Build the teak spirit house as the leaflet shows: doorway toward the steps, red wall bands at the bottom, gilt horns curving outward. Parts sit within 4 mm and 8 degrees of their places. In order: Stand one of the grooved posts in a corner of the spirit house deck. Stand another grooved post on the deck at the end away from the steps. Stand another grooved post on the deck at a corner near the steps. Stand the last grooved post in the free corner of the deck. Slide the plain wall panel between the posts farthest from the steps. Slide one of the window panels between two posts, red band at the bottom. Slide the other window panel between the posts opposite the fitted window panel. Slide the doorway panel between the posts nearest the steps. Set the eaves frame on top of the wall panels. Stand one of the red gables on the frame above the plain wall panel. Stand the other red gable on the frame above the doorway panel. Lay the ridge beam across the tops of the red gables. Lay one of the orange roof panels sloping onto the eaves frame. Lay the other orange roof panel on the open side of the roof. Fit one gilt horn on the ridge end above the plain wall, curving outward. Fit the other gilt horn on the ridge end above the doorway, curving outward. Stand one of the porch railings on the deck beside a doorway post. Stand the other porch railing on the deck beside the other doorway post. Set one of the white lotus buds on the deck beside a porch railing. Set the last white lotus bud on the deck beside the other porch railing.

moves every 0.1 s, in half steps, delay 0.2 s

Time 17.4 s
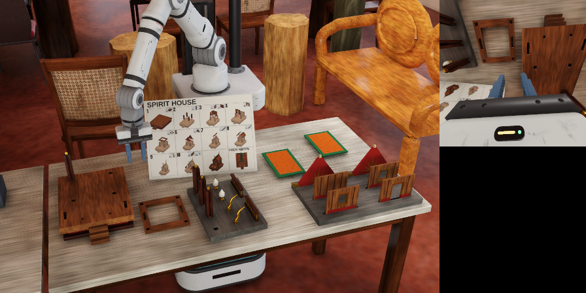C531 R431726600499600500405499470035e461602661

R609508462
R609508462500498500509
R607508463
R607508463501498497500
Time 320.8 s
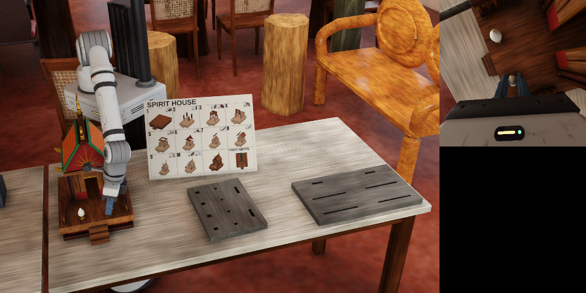C531 R402758575476597500498500600029e396639642

hold
hold
hold
R500478500
R500456500
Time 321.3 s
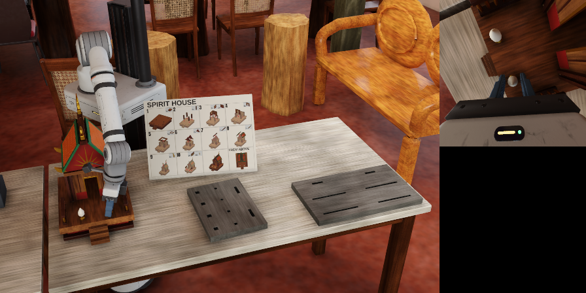C531 R402758575476597500498500600032e396639642

R498436501
R502432504
R516428505
R534432513501500502538
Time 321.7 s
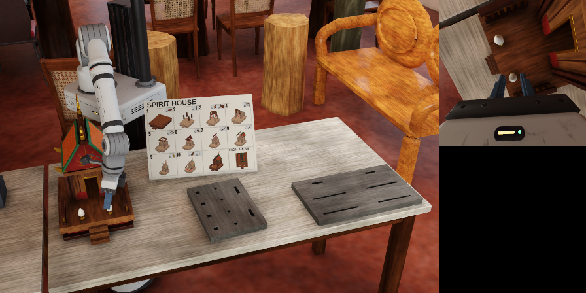C531 R402745575476597500498500600032e395631645

R562444526
R584456534
R596462539
R596462539
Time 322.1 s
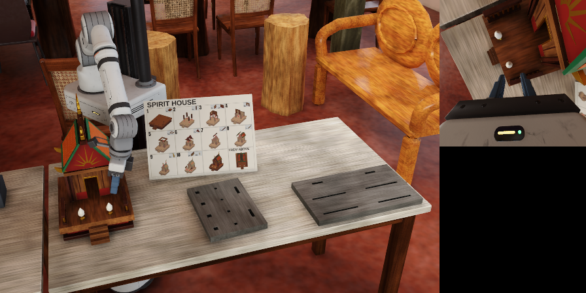C531 R416734580475597500498500600047e401624651

R596462539
R596462539
R595462537
R591462535
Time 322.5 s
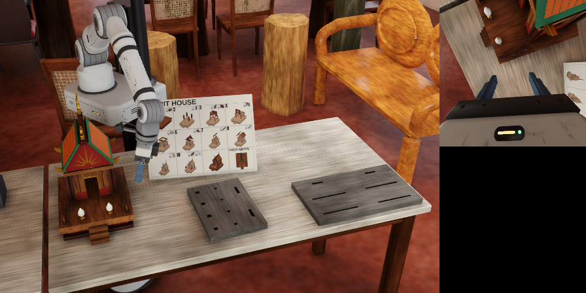C531 R434727588475597500498500600070e410621658

R573470531
R553480522
R526490511
hold
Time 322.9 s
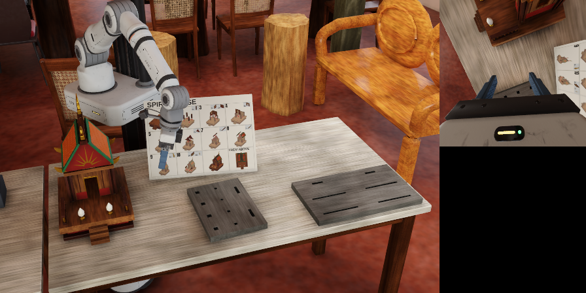C531 R450720594475597500498500600070e417621663

R500500500
hold
hold
hold
